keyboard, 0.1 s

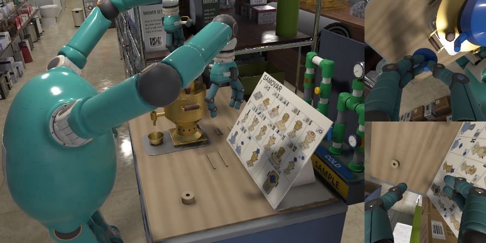R 96 454 942, 0 100 0, 79 0 62, 68, tips 0 -43 146, 12 42 147, -12 42 147. L -52 395 1355, 4 100 6, -49 7 -87, 4, tips 0 11 145, 12 -10 147, -12 -9 146. Base. Camera 727, -3 46 89, 100 7 0

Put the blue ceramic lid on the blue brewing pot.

L> d1 r17 s10 x4
